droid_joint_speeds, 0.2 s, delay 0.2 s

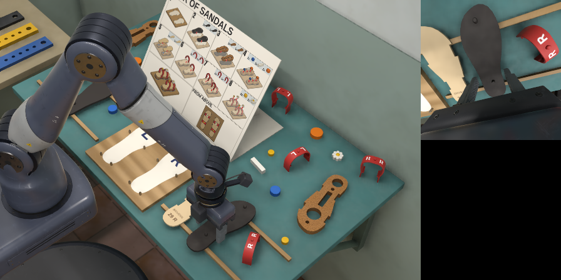R joints 52 42 98 0 41 -53, 315 -329 30, 0 0 -100, 2 -100 0, 60. Torso joints 481. Base. Camera -179 -897 1176, 44 50 -75, 76 -65 0

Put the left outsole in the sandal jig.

[0.00, 0.00, 0.01, 0.00, -0.01, 0.00, 0.46, 0.000, 0.000, 0.000, 0.00]
